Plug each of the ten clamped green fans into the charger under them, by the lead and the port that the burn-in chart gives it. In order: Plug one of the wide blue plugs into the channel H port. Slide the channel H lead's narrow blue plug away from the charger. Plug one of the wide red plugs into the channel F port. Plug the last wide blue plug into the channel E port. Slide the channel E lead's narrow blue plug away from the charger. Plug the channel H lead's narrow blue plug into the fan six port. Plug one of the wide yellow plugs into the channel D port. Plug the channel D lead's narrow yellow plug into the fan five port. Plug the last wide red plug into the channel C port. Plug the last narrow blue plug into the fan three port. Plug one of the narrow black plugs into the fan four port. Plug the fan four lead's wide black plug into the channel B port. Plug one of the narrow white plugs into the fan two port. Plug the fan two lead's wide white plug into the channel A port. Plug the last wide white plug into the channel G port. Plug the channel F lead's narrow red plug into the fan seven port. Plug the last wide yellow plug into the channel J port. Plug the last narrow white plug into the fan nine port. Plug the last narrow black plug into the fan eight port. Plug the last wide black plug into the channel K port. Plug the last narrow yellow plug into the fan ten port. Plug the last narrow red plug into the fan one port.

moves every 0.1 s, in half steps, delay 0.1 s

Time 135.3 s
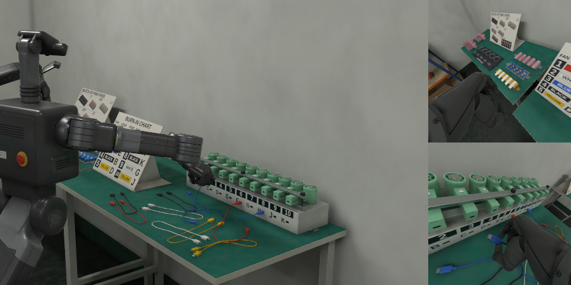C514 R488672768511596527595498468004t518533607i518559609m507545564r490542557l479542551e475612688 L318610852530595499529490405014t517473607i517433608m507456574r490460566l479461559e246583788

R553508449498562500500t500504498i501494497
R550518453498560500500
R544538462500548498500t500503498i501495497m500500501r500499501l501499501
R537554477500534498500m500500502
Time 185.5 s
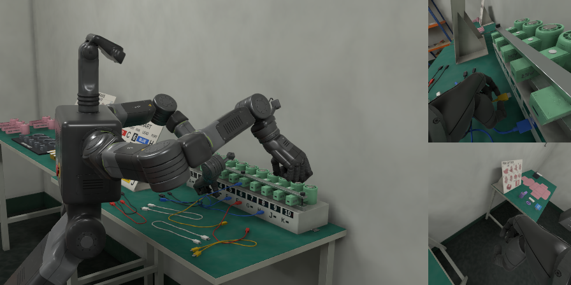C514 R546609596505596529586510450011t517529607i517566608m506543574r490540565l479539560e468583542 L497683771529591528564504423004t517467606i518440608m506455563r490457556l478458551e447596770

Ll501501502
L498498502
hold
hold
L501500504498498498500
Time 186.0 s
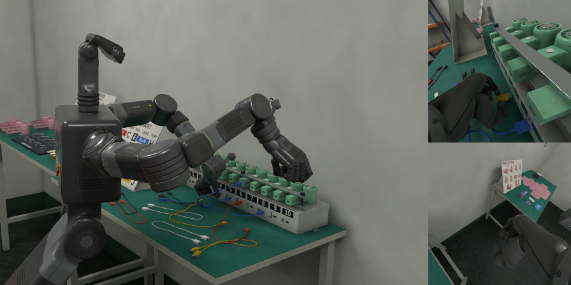C514 R546609596505596529586510450011t517529607i517566608m506543574r490540565l479539560e468583542 L498684771529592528563504422005t517467606i518440608m506455565r490458558l479459553e447596770

L505500507499496496500
L505500507
L503498505500498498500
L501498504
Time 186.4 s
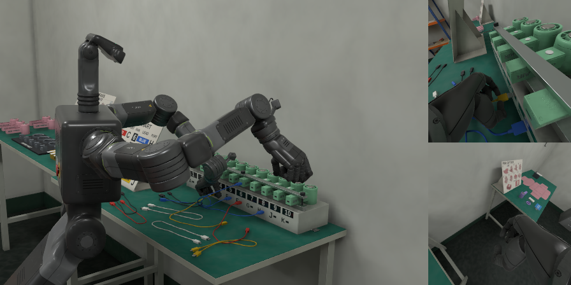C514 R546609596505596529586510450011t517529607i517566608m506543574r490540565l479539560e468583542 L499684772530591528564502424005t517467606i518440608m506455565r490458558l479459553e447596770

L501498504
hold
hold
hold
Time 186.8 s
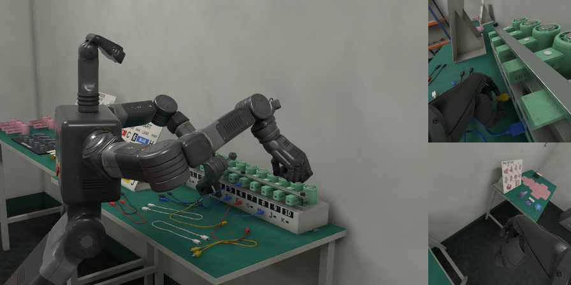C514 R546609596505596529586510450011t517529607i517566608m506543574r490540565l479539560e468583542 L499684772530591528565502424005t517467606i518440608m506455565r490458558l479459553e447596770

Lt501497499i501506497m500500501
L500498502t501496498i501508496m500500499r500500499l500499499
Lt501495498
L501498504t501494498i502509496m500500498r500499498l500499498
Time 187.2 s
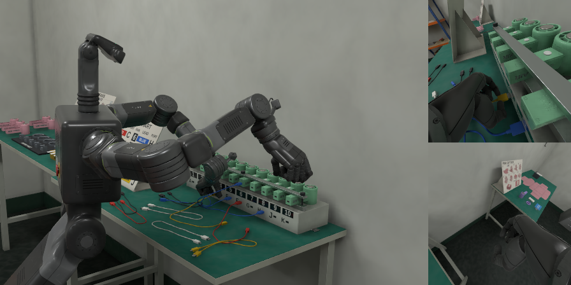C514 R546609596505596529586510450011t517529607i517566608m506543574r490540565l479539560e468583542 L500684772530591528565502424005t517467606i518440608m506455565r490458558l478459553e447596770

L501498504500498500500t501493497i502509495
L503498507
L505500507500496500500t501491496i502511494
L507500507500496500500t501490495i502512493
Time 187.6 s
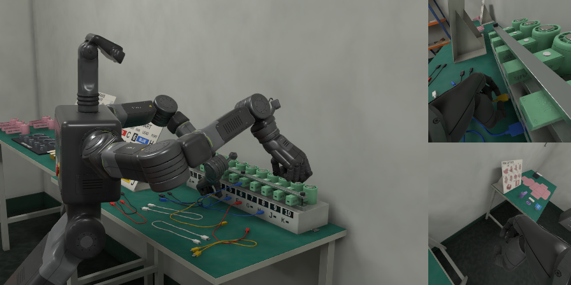C514 R546609596505596529586510450011t517529607i517566608m506543574r490540565l479539560e468583542 L500684773530591529565502424004t517467606i519441608m506455563r490457556l478458551e448597770

Lt502488494i502513492
Lt503487494i502515491
Lt504486493i503516490
hold
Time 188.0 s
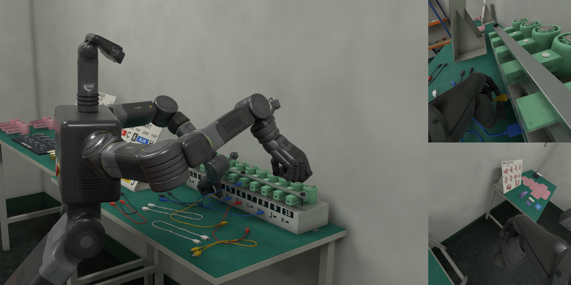C514 R546609596505596529586510450011t517529606i517566608m506543574r490540565l479539560e468583542 L500684773529591529567502425004t515467606i518440608m506455563r490457556l478458551e448597769

hold
Lt504485492
Lt505480488i505521485
L501500504500498500500t505479487i505522484
Lt505478487
hold
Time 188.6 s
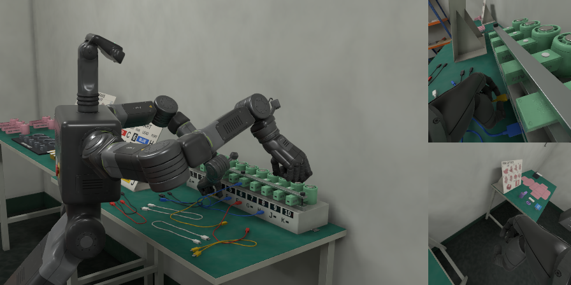C514 R546609596505596529586510450011t517529606i517566608m506543574r490540565l479539560e468583542 L500684773529591529567503426004t516467606i518440608m506455563r490457556l478458551e448597769

L503498505500498500500
L505498507500496500500
L509498508500494500500
L510498510500494500500
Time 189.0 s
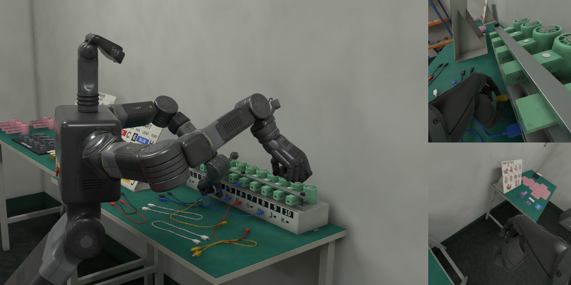C514 R546609596505596529586510450011t517529606i517566608m506543574r490540565l479539560e468583542 L500684773528591530568503427004t515467606i519440608m506455563r490457556l478458551e448597769

L512498511500494498500
L514498513500494498500
L513498515500494498500
L513498515498496500500
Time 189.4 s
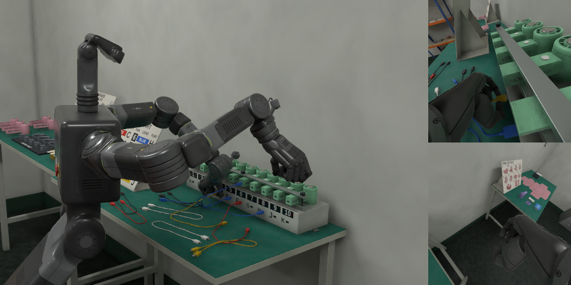C514 R546609596506596529586510450011t517529607i517566608m506543574r490540565l479539560e468583542 L501683774528591531571503429004t514467606i518440608m506455563r490457556l478458551e449598768

L514500513500492500500
L512500511500486500500
L509500508500492500500t509478487
L502500509500512500500
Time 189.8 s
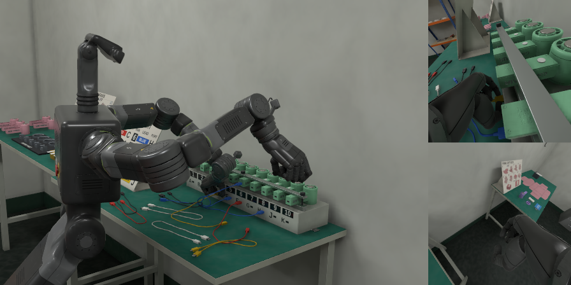C514 R546609596506596529586510450011t517529606i517566608m506543574r490540565l479539560e468582542 L503684775526591532575503433004t513466606i519440608m506455563r490457556l478458551e450599766

L502500511500522498500
hold
hold
hold
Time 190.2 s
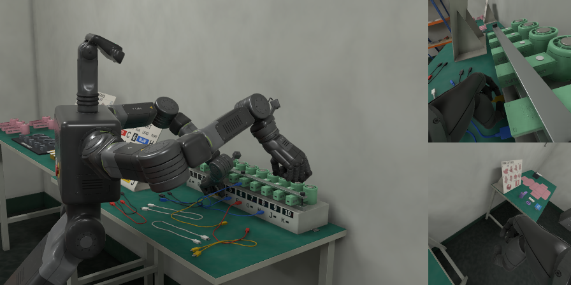C514 R546609596506596529586510450011t517529607i517566608m506543574r490540565l479539560e468582542 L503684775529591530569502427004t514467606i519441608m506455563r490457556l478458551e449598768

L499498504t506483490i503517489
L496498501t502494497i501507497
Lt500501500i500499500
L494500499498500500500t500502500
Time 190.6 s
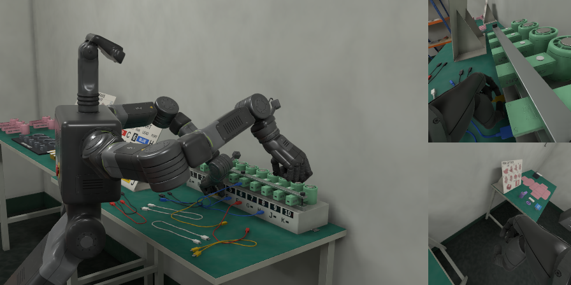C514 R546609596505596529586510450011t517529606i517566608m506543574r490540565l479539560e468583542 L503684775529591530569502427004t515467606i519441608m506455563r490457556l478458551e449598768

L489502494496506501500t500503500i500498500
L482504488491512504500t500503501i500497500
L477504483491516506500t500505501i499493500m500500502r500501501l500501501
L477502483491516506500t501504500m500501505r500500503l500500503e482500519
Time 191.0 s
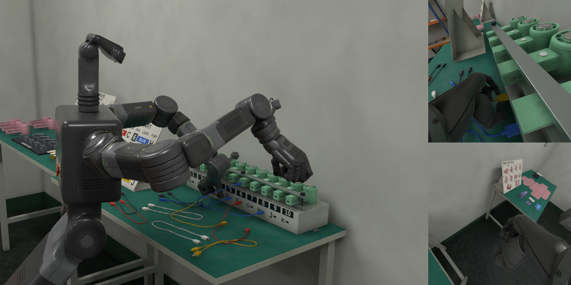C514 R546609596505596529586510450011t517529606i517566608m506543574r490540565l479539560e468583542 L501684773529592526565501424009t514470607i519438608m506455563r490457556l478458551e448597770

L484502489493510505500t502502499i499496499m500502507r500502506l500501504
L493500496m500501507r500501503l501503504
Lt502500500m500500506r500503504l501502505
Lt501500500r500502503
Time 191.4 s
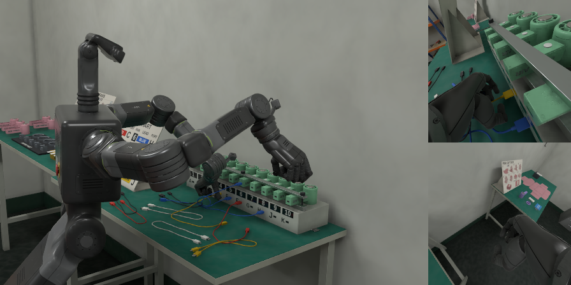C514 R546609596505596529586510450011t517529607i517566608m506543574r490540565l479539560e468582542 L498685771528594521561500421013t516473606i518433607m506457571r490459561l478461556e445597772

hold
L494488499t501499500i500501500r500499503l500500502
L487470493500502500500t501494498i501505498m500500499r500499501l501500500
L483442484t501498500i500501500m500500501r500499502l500500501
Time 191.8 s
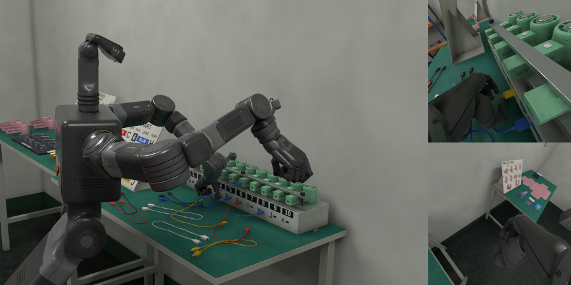C514 R546609596505596529586510450011t517529606i517566608m506543574r490540565l479539560e468582542 L498684770528594521561500421013t517473606i518433607m506457574r490460565l478461559e445597772

L483414474500506500500t501494498i501506498m500500499r500500499l500500499
L485402460500510500500t500502501i500499501m500500501r500500501l500500501
L486404444500516500500t500498499i500503499m500500499r500500499l501500499
L486424426500522500500t499503501i499497501m500500501r500500501l501500501
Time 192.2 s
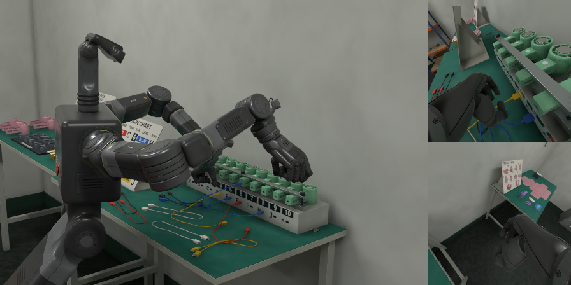C514 R546609596505596529586510450011t517529607i517566608m506543574r490540565l479539560e467582542 L495668764529594519556500417008t518469606i518437607m506457574r490460565l478461559e442588775

L486446407500528500500i499498501
L484472397500532500500
L485488391500534502500
L483496389500534502500
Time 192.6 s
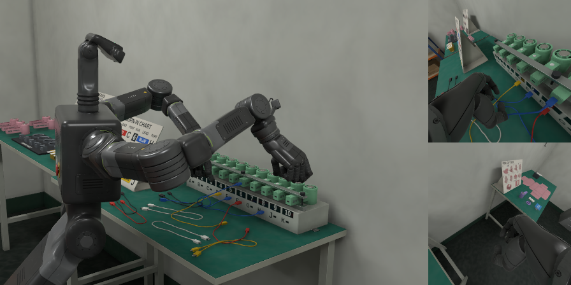C514 R546609596505596529586510450011t517529606i517566608m506543574r490540565l479539560e468582542 L493659746532594514540500408010t517471606i517435608m506457574r490460566l479461560e444581771

L484500387500534500500e546496442
L483508391498534500500e547500438
L484518393498534500500
L484538405500530500500
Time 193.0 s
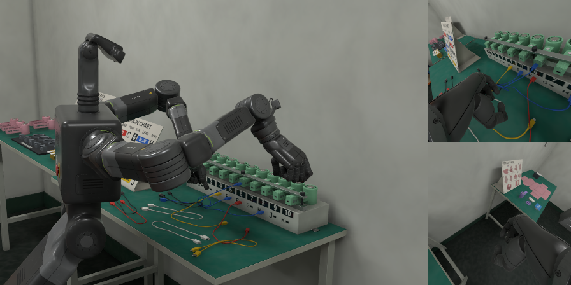C514 R546609596505596529586510450011t517529607i517566608m506543574r490540565l479539560e468582542 L490660724534594506518500402011t517471606i517435608m506457574r490460566l479461560e453581761

L487562422500524500500
L490580447500516500500
L494584468498510500500
L497572483498506500500
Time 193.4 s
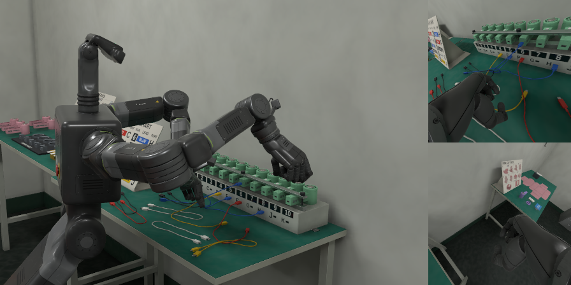C514 R546609596505596529586510450011t517529606i517566608m506543574r490540565l479539560e468583542 L488672710534594502503501400011t517471606i517435608m506457574r490460566l479461560e461588749

L497552495
L496530499
L498512502
hold
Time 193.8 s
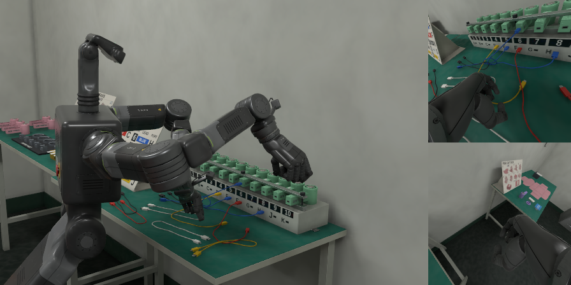C514 R546609596505596529586510450011t517529607i517566608m506543574r490540565l479539560e468583542 L488682708534594500502500400011t517471606i517435608m506457574r490460566l479461560e463596746

hold
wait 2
L500510502
L504522501
L506534501
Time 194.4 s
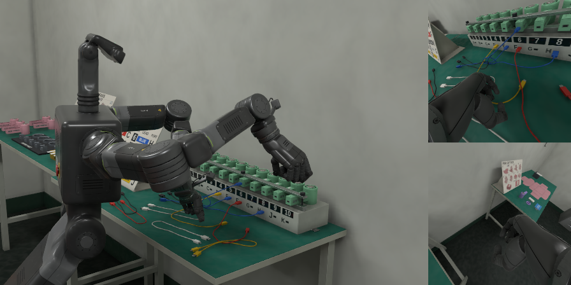C514 R546609596505596529586510450011t517529607i517566608m506543574r490540565l479539560e468583542 L488683708534594500502500400011t517471606i517435608m506457574r490460566l479461560e463597746

L508538502e502534492
L504534501e498540498
L502526500e495540503
L500516502e496528501
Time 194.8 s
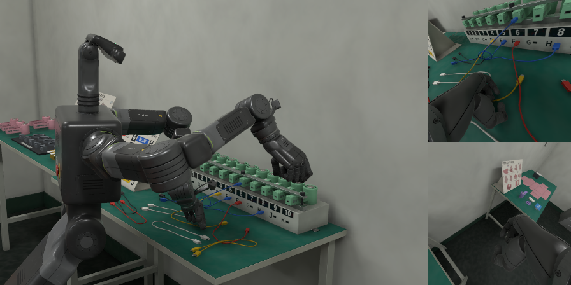C514 R546609596505596529586510450011t517529607i517566608m506543574r490540565l479539560e468583542 L490690708534594500502500400011t517471606i517435608m506457574r490460566l479461560e463603745

L498510502
L498510502
hold
Lt500501501
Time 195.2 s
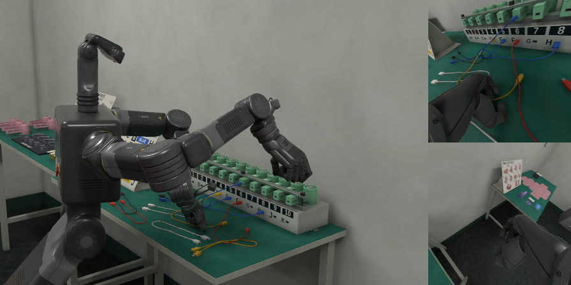C514 R546609596506596529586510450011t517529606i517566608m506543574r490540565l479539560e468582542 L490691708535594500502500400010t517471605i518434607m506457574r490460566l479461560e462606745

L497508504t500501502
Li500501501
Lt500496501i500504501
hold
Li500504501
Li501504500
Lt499498501i500504501
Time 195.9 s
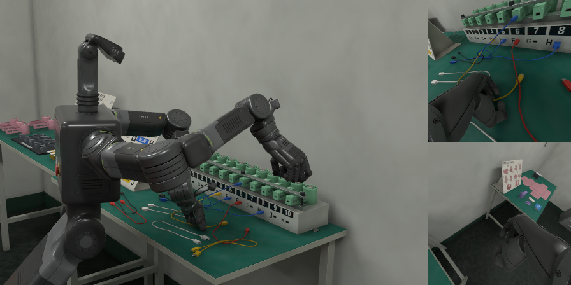C514 R546609596505596529586510450011t517529607i517566608m506543574r490540565l479539560e468583542 L490691708535594500502500400007t518469606i518437607m506457574r490460566l479461560e462606746

Li500504501
Lt499497501i500504501
Li500505500
Lt499497500
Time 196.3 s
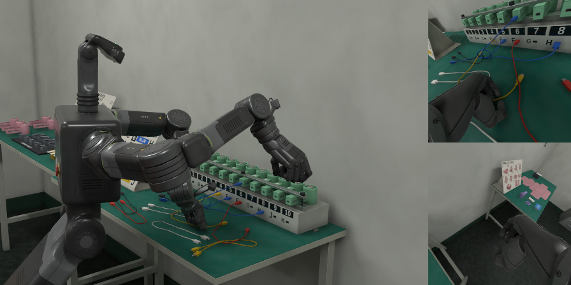C514 R546609596506596529586510450011t517529607i517566608m506543574r490540565l479539560e468582542 L490691708535594500502500400003t518467606i518441608m506457574r490460566l479461560e462606746

Lt499497500i500505500
Li500504501
Lt499497501i500504501
Lt499497501i500504501
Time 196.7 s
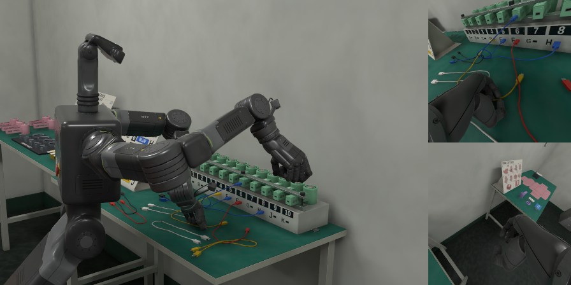C514 R546609596505596529586510450011t517529607i517566608m506543574r490540565l479539560e468582542 L490691708535594500502500400000t518464606i519446607m506457574r490460566l479461560e462606746

Lt499497501i500504500
Li500504499
Lt499497500
Lt500496500i501504499
Lt499500500i500501500
Lt500497498i501503498m500500499r500500499l500500499
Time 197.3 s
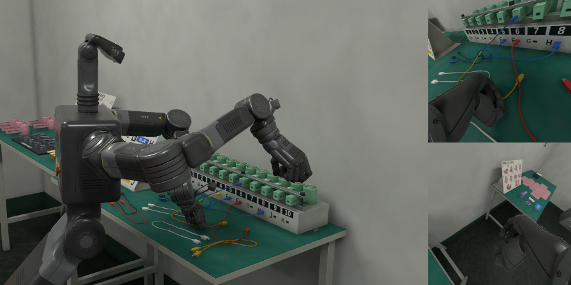C514 R546609596505596529586510450011t517529607i517566608m506543574r490540565l479539560e468582542 L490691708535594500502500400000t518462606i519449608m506457574r490460566l479461560e462606746

Lt500495497i501506496m500500497r500500497l500500497
Lt500493497i501507496
Lm500500497r500500497l501500497
Lm500500497r500500497l501499497
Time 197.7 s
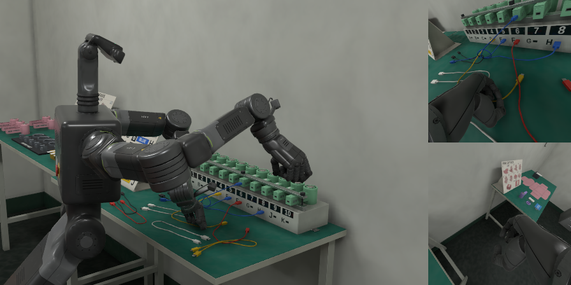C514 R546609596505596529586510450011t517529606i517566608m506543574r490540565l479539560e468582542 L490691708535594500502500400000t518462605i520449607m506457572r490460564l479461558e462606746

Lm500500497
Lm500500497r500500497l500500498
Lm500500497r500500497l500500498
L497502504i499506497m500500497l500500498
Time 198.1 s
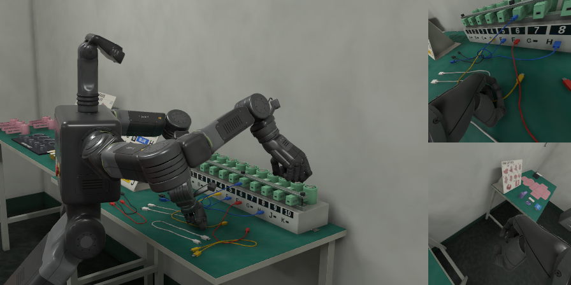C514 R546609596506596529586510450011t517529607i517566608m506543574r490540565l479539560e468582542 L490691708535594500502500400000t519462605i521450607m506457568r490460560l479460554e462606746

L493496505m500500497r500499498l500499498
L477488512m500500497r500499498l500499498
L459484521m500499498
L439486529t500494497m500499498r499499499l500499499
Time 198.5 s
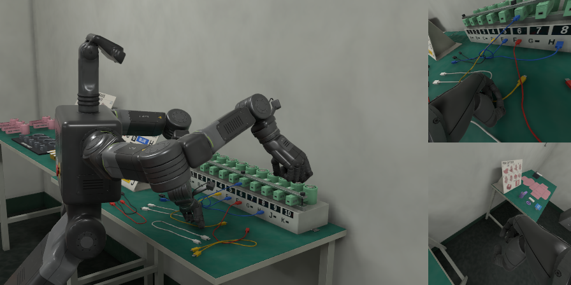C514 R547609596505596529586510450011t517529607i517566608m506543574r490540565l479539560e468583542 L487690709534594500502500400000t518462606i519449608m507457564r490459557l479459552e462605747

L426494534t500496498i501504497m500499499
L433504530t500497499i501503498m500500501r499498500
L451512523m500500502r500499501l500500501
L473516513t500496498
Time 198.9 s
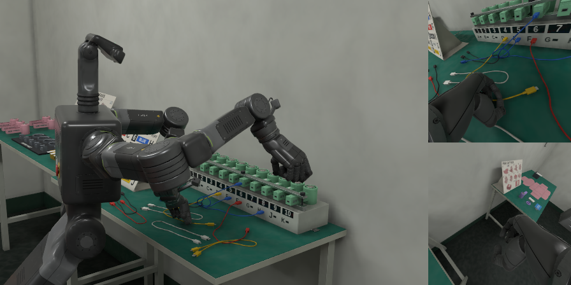C514 R546609597505596529586510450011t517529607i517566608m506543574r490540565l479539560e468582542 L475690715535594500501499400000t518462606i520449608m507456564r490458557l478459551e459605753

L484514507r500500501l501501502
Li500504498m500500501r500500501
Li500504498
Lt500495498i501505497m500500499r500500499l500499499
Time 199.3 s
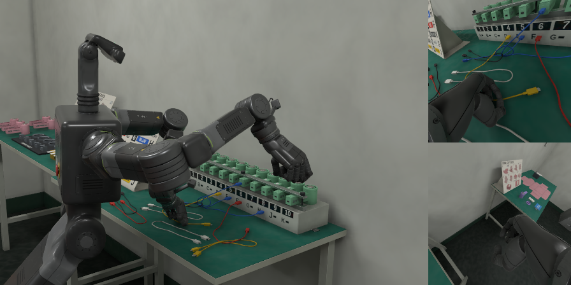C514 R546609596505596529586510450011t517529607i517566608m506543574r490540565l479539560e468583542 L473691716535594500502500400000t518462606i519449607m507456565r490458558l479459553e458606754

Lt500494498
Lt500494497i501506496r500499498
Lt499493497i500507496m500499499l500500499
Lt499494498i500505497
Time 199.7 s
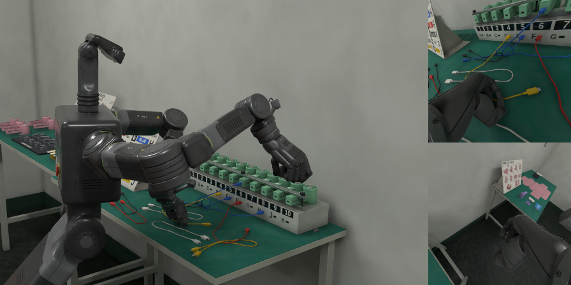C514 R546609596505596529586510450011t517529606i517566608m506543574r490540565l479539560e468583542 L473691716535594500502500400000t519462606i520450607m507456564r490457557l478458552e458607754

Lt499500499i499497499m500501504r500501502l500500501
Lt499507501i498489501m500500506r500502507l500501504
Lt499510502i498486501m500502508r500502508l501502507
Lt499512504i498485502m500501507r500501507
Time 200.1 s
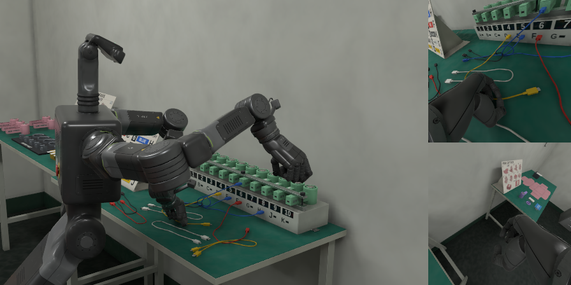C514 R546609596505596529586510450011t517529607i517566608m506543574r490540565l479539560e468583542 L473691716535594500502500400000t519463605i519445606m507456568r490459561l478459554e458607754

Lt498511503i497488501r500501503
Lt498509502i497491501r500500502l500500502
Lt498508502i498494501
Lt499501500i500501500
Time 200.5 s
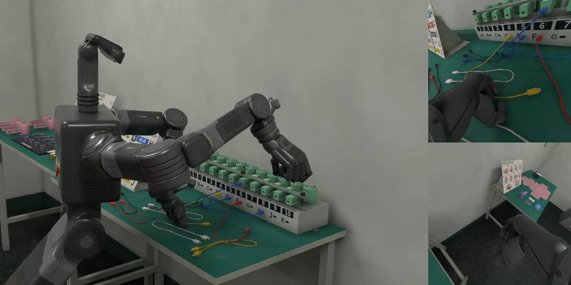C514 R546609596505596529586510450011t517529606i517566608m506543574r490540565l479539560e468583542 L472691716535594500502500400012t518472605i517432607m507457574r490460566l479461559e458606754

Lt500496499i501505499m500500498r500500498l500500498
Lt500493498i501509498m500500497r500500497l501500497
Lm500500497
Lm500500497r500500497l501499498
Lt499498501i500501501m500500497r500500497l501500498
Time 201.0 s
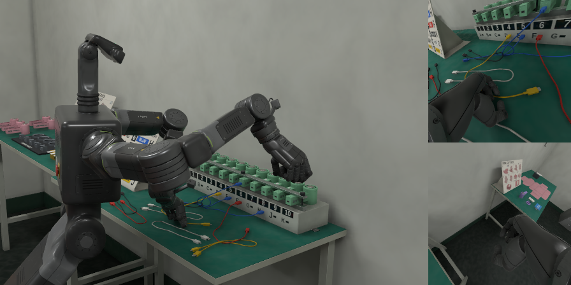C514 R546609596505596529586510450011t517529606i517566608m506543574r490540565l479539560e468583542 L472692716534594500502500400004t518467604i518439605m507457571r490460564l479461557e458607754

L500498502t500501501i500499501m500500497l500500498
L498492500t499503502i499498502m500500497r500500497l500500498
L496482501i499497502
L494472501t499505502i499496502m500500506r500500503l500501503
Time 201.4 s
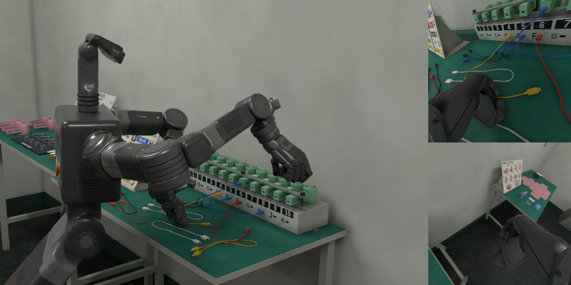C514 R546609596505596529586510450011t517529607i517566608m506543574r490540565l479539560e468583542 L472691716534594500502500400003t518466604i518439606m507457568r490460561l479460554e458606754

L488464500
L484462499
L482466500502498500500i500499500m500499503r500500502l500500502
L485472501r500500502l500500502
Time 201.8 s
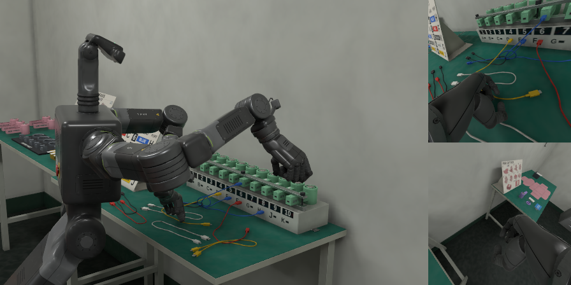C514 R546609596505596529586510450011t517529607i517566608m506543574r490540565l479539560e468583542 L470685716534594500501500400010t517471606i517435608m507457573r490460563l479461557e458603755

L489484502r500500502
hold
L498498502
hold
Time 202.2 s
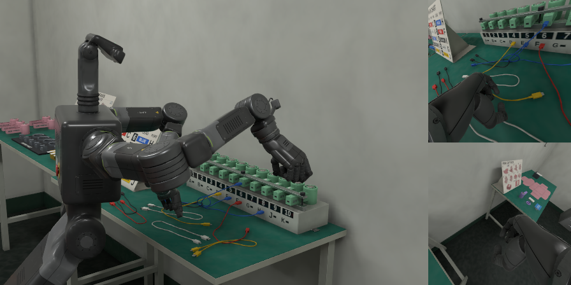C514 R546609596505596529586510450011t517529607i517566608m506543574r490540565l479539560e468583542 L468682716534594501502500400011t517471606i518435608m507456575r490460566l478461559e458601756

hold
L500476500
L502450500500502500500e503448494
L512418500500504498500e501410496
L525402497498508498500e491398504
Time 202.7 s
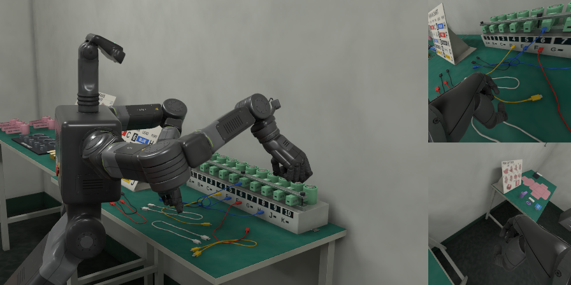C514 R546609596505596529586510450011t517529607i517566608m506543574r490540565l479539560e468583542 L469676716534594501502501400011t517471606i518435608m507456575r490460566l478461559e458598756

L550410494499514496500
L569438493499520494500
L573502494500522492500
L562558494498518491500
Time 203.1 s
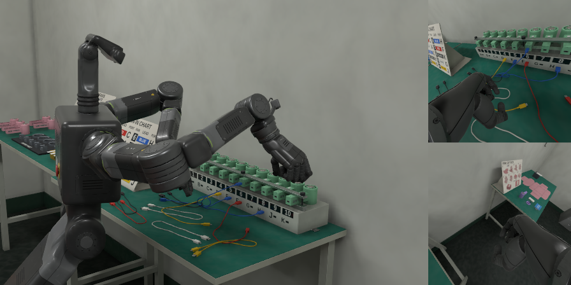C514 R546609596506596529586510450011t517529607i517566608m506543574r490540565l479539560e468583542 L481662714538593496490500401011t517471606i518435608m507456575r490460566l478461559e455581757

L542592496499514494500e518568491
L527588497499508496500e514572491
L511570498
L502546500
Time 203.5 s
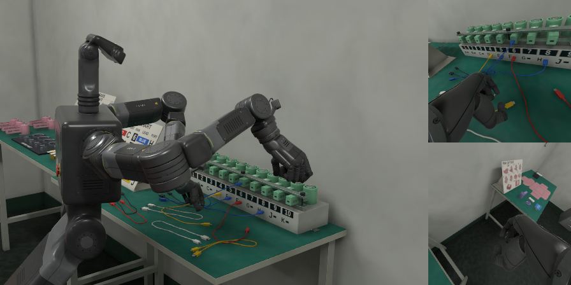C514 R546609596505596529586510450011t517529607i517566608m506543574r490540565l479539560e468583542 L488677713540592493484500401011t517471606i518435608m507456575r490460566l478461559e458591755

L498526502
hold
hold
hold
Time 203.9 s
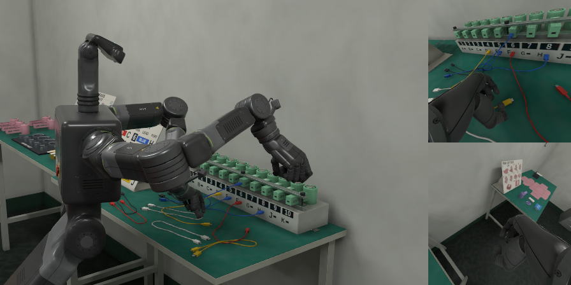C514 R546609596505596529586510450011t517529607i517566608m506543574r490540565l479539560e468583542 L488681713540591493483500401011t517471606i518435608m507456575r490460566l478461559e459596754

hold
L500510500
L502522498500498500500
L505536497500494500500e504542493
L507540497e498556498
L506536499500496498500e496550499
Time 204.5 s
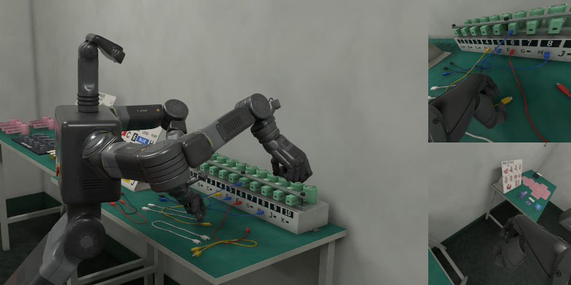C514 R546609596505596529586510450011t517529607i517566608m506543574r490540565l479539560e468583542 L489685713540591494485500401011t517471606i518435608m507456575r490460566l478461559e459599753

L504528501500496498500
L500518502
L498512502
hold
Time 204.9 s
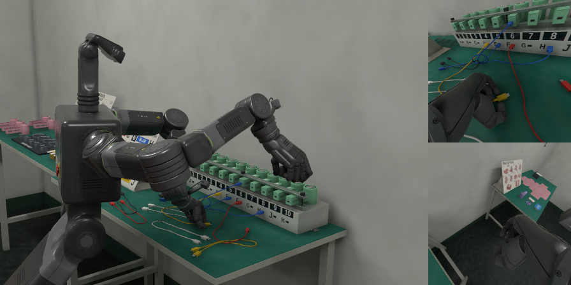C514 R546609596505596529586510450011t517529607i517566608m506543574r490540565l479539560e468582542 L490691712541591495488500401011t517471606i518435608m507456575r490460566l478461559e459607753

Lt500501501
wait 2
Lt500496501i500504501
hold
Li500505501
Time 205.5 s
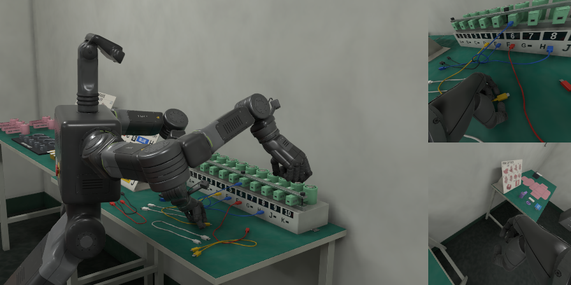C514 R546609596505596529586510450011t517529606i517566608m506543574r490540565l479539560e468582542 L490691712541591495488500401009t518470606i518436608m507456575r490460566l478461559e459607753

Lt499497500i500505500
Li500505500
Lt499498500i501505500
Lt499498500i500504500
